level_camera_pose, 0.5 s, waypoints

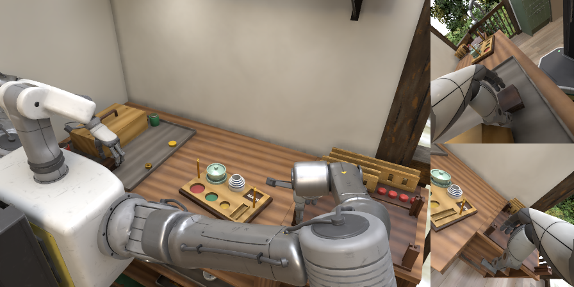R 229 690 667, 0 100 0, 41 0 91, 70, tips 12 8 134, 25 94 136, 6 94 135, -11 94 131. L -439 826 1088, 2 100 -1, -90 2 43, 63, tips 12 -12 134, 26 -91 136, 7 -91 135, -11 -43 71. Base. Camera 866, -1 57 82, 100 2 0
R557672417500600500541500591070t500500500i500500500m500500500r500500500 L390707522502600499410502543063t500500500i500500500m500500500r500500500 B500500500

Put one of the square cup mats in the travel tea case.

Rt500499500 L390707522502600499410502543047t502492500i500509500m500510500r500500499
